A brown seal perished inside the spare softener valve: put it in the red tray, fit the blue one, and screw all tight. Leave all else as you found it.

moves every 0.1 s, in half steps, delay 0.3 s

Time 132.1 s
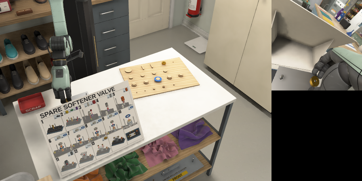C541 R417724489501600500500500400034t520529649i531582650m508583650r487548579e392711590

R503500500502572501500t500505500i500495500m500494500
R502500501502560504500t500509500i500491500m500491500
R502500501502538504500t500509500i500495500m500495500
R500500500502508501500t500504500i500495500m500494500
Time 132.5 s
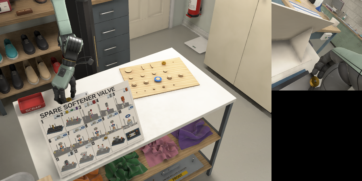C541 R417724489502600499443500418032t520530649i531582650m508582650r487548579e401707588

R500500500502466501500t500502499i499498499m500497498
R500502500502432501500t501509497i499495498m499493497r500500498
R499502502500420500500t501517495i498492498m499491496r500500496
R499500502498418499500t501518495i499492498
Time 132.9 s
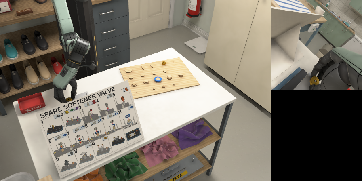C541 R417724489500600500430500429021t519536649i531575650m508576651r487548579e405703584

R500500500500420500500t501518495i499491498m500491497r500500496
R500500500501420498500i499491497r500500497
R500500500501420498500r500500497
R500500500500420497500r500501497
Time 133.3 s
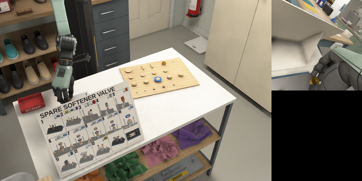C541 R417724489499600500482500402018t520537648i531575650m508575650r487548576e397710590

R500500500500420497500
R500500500501420498500t500518494r500501497
R500500500501420498500
R500500500501420498500r500501497
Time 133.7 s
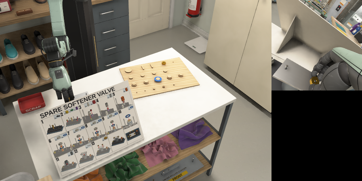C541 R417724489500600500543500410018t520537649i531574650m508574650r487549572e389710588

R498500499501420498500
R498500499501420498500
R500500500500422500500r500501499
R500500500500428500500
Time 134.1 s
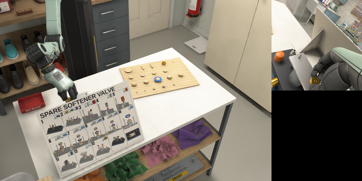C541 R417724489500600500587500452018t520537648i531574650m508574650r487550569e383703579

R500500500500438500500t501513497i499494499m500494498
R500500500500462500500t500504499i500498499m500498499
R500500500500490500500t500499500i500501500m500501500r500499501
R500500500500526500500
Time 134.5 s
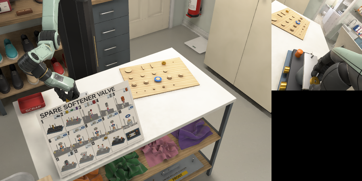C541 R417724488500600500600500507018t520537648i531574650m508574650r486551567e382690566

R500500500500554500500i500501500m500501500
R500500500500568500500t500499500i500501500m500501500
R500500500500578500500t501497500i500504500m500503500
R500502503500582500500t501494500i499507500m500507500r500499503
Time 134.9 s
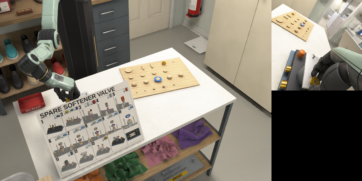C541 R417724488500600500600500504022t519535649i531575650m508576650r487550568e383687564

R500502503500582500500t500495500m500506500r500499506
R502500501500582500500t500498500r500498508
R502500501499580502500i500501500r500499507
R503500500499578502500r500499505
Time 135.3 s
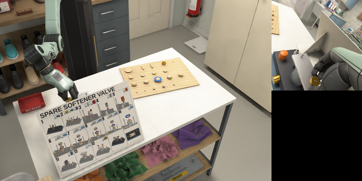C541 R417724489500600501585500447031t520531649i531581650m508581650r487550570e383701576

R501500498499578502500r500500503
R500500500499578502500r500500502
R502500501499578502500
R502500501500578503500
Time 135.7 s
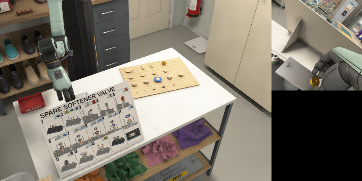C541 R417724489501600501538500408034t520530649i531583650m508583650r487548578e387709587

R503500500500578503500
R501500498500580503500
R501500498500576503500t500503500i500497500m500496500
R503498500500570503500t500507500i500494500m500492500
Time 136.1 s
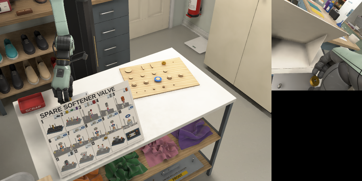C541 R417724489501600500479500402034t520530649i531583650m508583650r487548579e395710590

R503498500500552503500t500510500i500490500m500490500
R500498500502528501500t500504500i500495500m500494500
R500500500502492501500t500499500i500495500m500499499
R500500500502450501500t500504499i499499499m500496498
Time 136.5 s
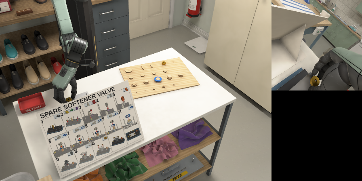C541 R417724489501600499430500428025t520534649i531579650m508578650r487548580e404705586

R499500502502424501500t501511497i499496498m500494497r500501497
R499500502500418500500t501516496i499494498m500492497r500500496
R499500502498418499500t501517495i499492498m500491497
R499500502498420499500t501518494i499491497m500490496r500500497
